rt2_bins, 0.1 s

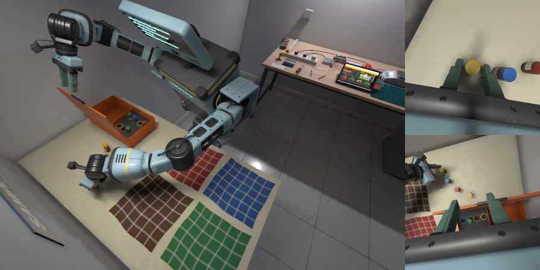R 564 -210 389, 36 8 -93, 23 -97 1, 50. L 687 -9 50, 24 -44 -87, -88 -47 0, 35. Base. Camera 638 592 831, -49 -45 -74, -72 69 6

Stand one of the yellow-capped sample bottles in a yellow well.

0 128 128 128 128 128 128 140 128 128 128 128 128 128 183 128 128 128
